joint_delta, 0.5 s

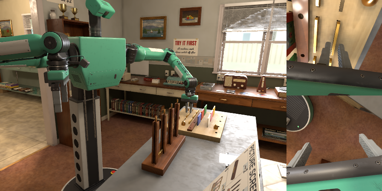R joints 103 81 -93 123 -83 97 -12, 437 -410 320, 0 0 -100, 82 -58 0, 110. L joints 66 85 -94 109 78 -64 -46, 425 510 62, 0 0 -100, -96 -28 0, 18. Torso joints 723. Base. Camera 1106 -704 527, -66 71 -25, 73 68 1

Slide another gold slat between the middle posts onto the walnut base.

L488492495491493516503500 B500500500
